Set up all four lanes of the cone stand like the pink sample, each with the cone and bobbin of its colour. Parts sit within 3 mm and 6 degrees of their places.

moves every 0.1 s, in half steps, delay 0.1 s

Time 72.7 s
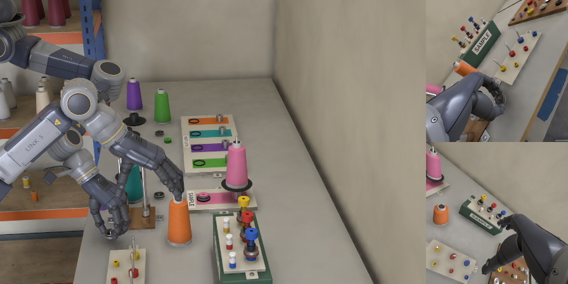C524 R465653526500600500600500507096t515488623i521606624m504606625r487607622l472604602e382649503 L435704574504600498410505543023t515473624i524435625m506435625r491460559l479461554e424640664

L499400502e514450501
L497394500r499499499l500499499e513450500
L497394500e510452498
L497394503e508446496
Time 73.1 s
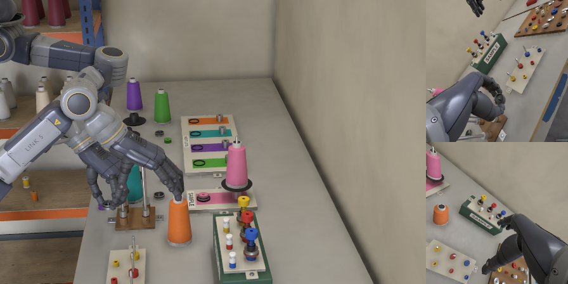C524 R465653526500600500600500507096t515488623i521606624m504606625r487607622l472604602e382649503 L435680574504600498410505543023t515473624i524435625m506435625r490459557l478459552e428627664

L501398506r500499499l500499499e507446501
L506414518e506458515
L515432538e503470531
L529460562e502486561
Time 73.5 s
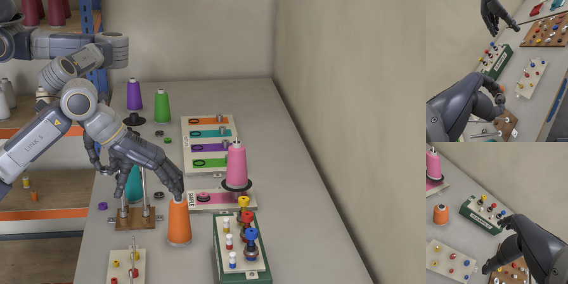C524 R465653526500600500600500507096t515488623i521606624m504606625r487607622l472604602e382649503 L436661576504600498410505543023t515473624i524435625m506435625r490458556l478458551e429619665

L540484584e498502588
R497498503 L544496595e491510601
L546498596e484508600
L547500595e476510599
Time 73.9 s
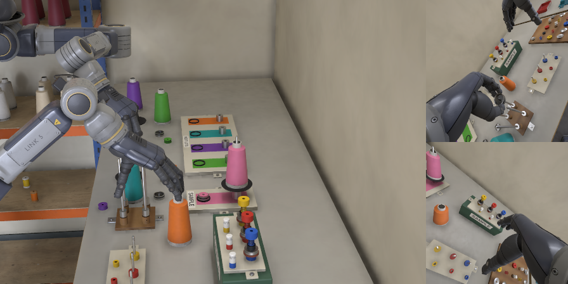C524 R465652526500600500600500507096t515488623i521606624m504606625r487607622l472604602e381648503 L445656593504600498410505543023t515473624i524435625m506435625r490458556l478458551e428618683

L545500593e470512591
L544498595e464514586
L546498596e459514583
L546500596e458508571
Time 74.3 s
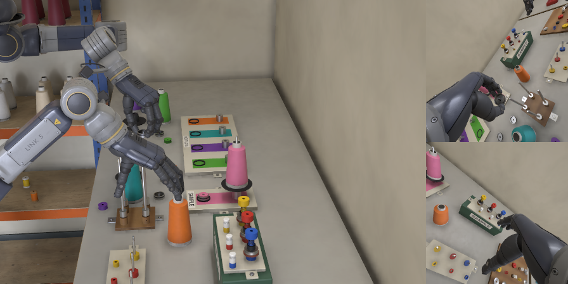C524 R465652526500600500600500507096t515488623i521606624m504606625r487607622l472604602e382649503 L455656614504600498410505543023t515473624i524435625m506435625r490458556l478458551e421620704

L546500596
L545502593
L544508592
L540526584e459518541
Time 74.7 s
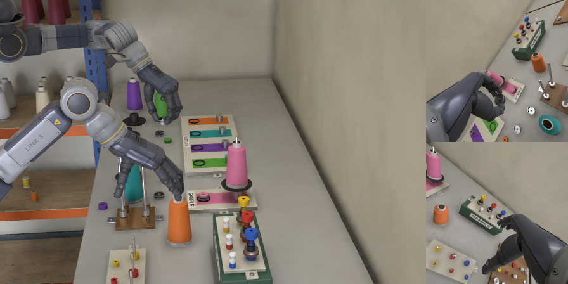C524 R465652526500600500600500507096t515488623i521606624m504606625r487607622l472604602e382649503 L466656635504600498410504543023t515473624i524435625m506435625r490458556l478458551e411623719

L536546576
L533564568
L528576561
L526582560
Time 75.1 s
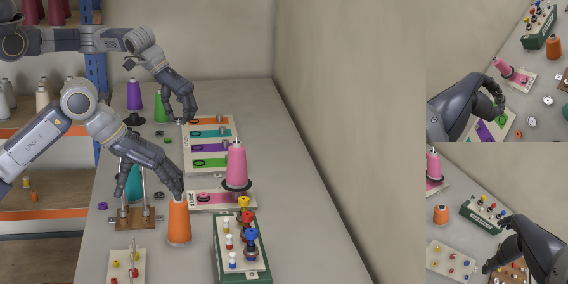C524 R465652526500600500600500507096t515488623i521606624m504606625r487607622l472604602e382649503 L475666652504600498410504543023t515473624i524435625m506435625r490458556l478458551e402630727

L526582560e474538507
L528582558e479530504
L528580558
L524572553
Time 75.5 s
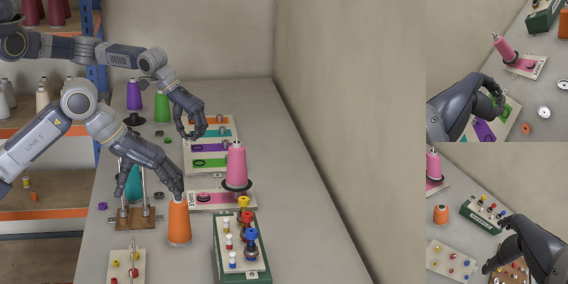C524 R465652526500600500600500507096t515488623i521606624m504606625r487607622l472604602e382649503 L481685665504600498410504544023t515473624i524435625m506435625r490458556l478458551e396639729

L519560544
L511536527
L504516514
hold
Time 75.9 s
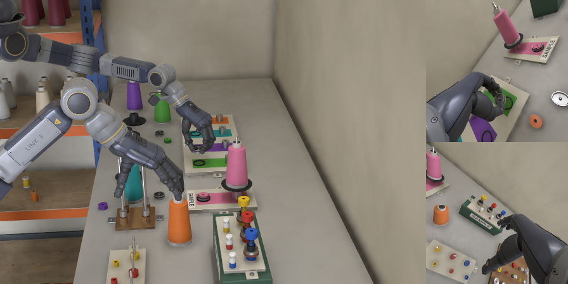C524 R465652526500600500600500507096t515488623i521606624m504606625r487607622l472604602e382649503 L486698675504600498410504543023t515473624i524435625m506435625r490458556l478458551e394645727

L499498502
hold
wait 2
L497506500
L498514499
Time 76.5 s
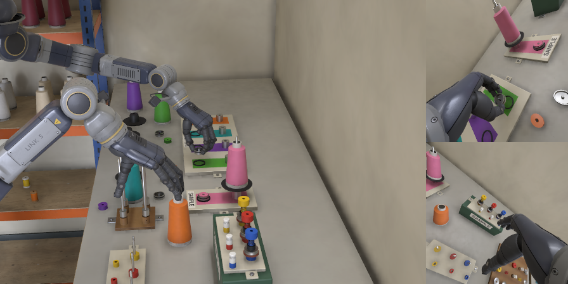C524 R465652526500600500600500507096t515488623i521606624m504606625r487607622l472604602e382649503 L486699675504600498410504543023t515473624i524435625m506435625r490458556l478458551e394645727

L498522499
L497526497
L497524497
L497518500
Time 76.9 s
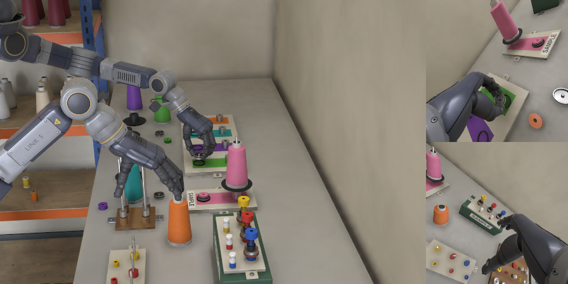C524 R465652526500600500600500507096t515488623i521606624m504606625r487607622l472604602e382649503 L486703675504600498410504543023t515473624i524435625m506435625r490458556l478458551e393648726

L497512500e504498498
L497506500
hold
hold
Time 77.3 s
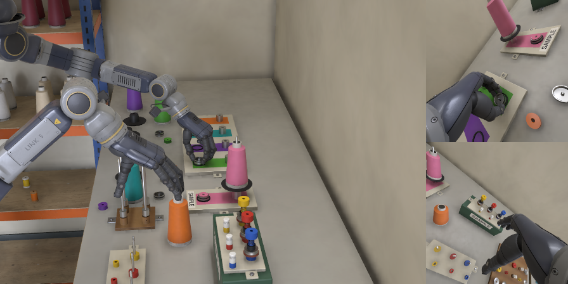C524 R465652526500600500600500507096t515488623i521606624m504606625r487607622l472604602e382649503 L486707675504600498410504543023t515473624i524435625m506435625r490458556l478458551e393648726

hold
L499500502t501494499i499503499m500502499
Lt500501500i500501500m500501500
L497500500t500502500i500499500m500498500
L497498500t500500499m500499500
